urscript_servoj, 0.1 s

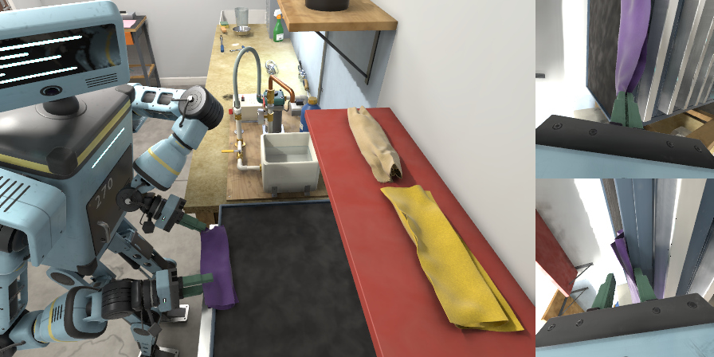R joints -9 18 0 139 -147 32 -104, 405 -211 25, 91 38 -15, -14 -6 -99, 34. L joints 118 -15 -121 126 44 -104 56, 346 -45 37, 86 -3 -50, -50 2 -86, 2. Torso joints 485. Base. Camera 590 -599 746, -6 74 -67, 100 9 0
servoj([-0.1598, 0.3128, 0.0013, 2.4264, -2.5743, 0.5631, -1.8171]) # right
rq_move(177) # right
servoj([2.0630, -0.2625, -2.1077, 2.1986, 0.7672, -1.8211, 0.9800]) # left
rq_move(251) # left
set_torso([0.485])
set_base([0.000, 0.000, 0.0000])

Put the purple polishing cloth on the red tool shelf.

servoj([-0.1537, 0.3098, 0.0065, 2.4392, -2.5770, 0.5825, -1.8098]) # right
rq_move(254) # left
set_base([0.000, 0.000, 0.0001])
